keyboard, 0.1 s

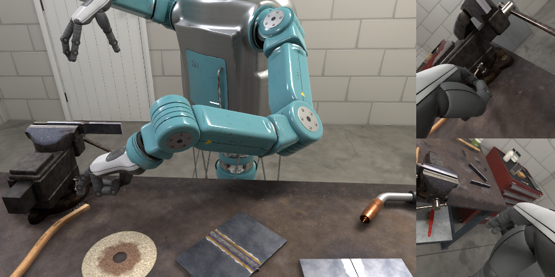R -295 190 815, 0 100 0, -77 0 -64, 96, tips 15 -12 123, 21 106 124, 4 106 125. L -189 390 468, -16 99 1, 98 16 -13, 0, tips 32 -78 95, 18 -115 117, 6 -40 64. Camera 1304, -1 48 88, 100 3 0

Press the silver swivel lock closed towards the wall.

L> d7 w3 index 1 0 0
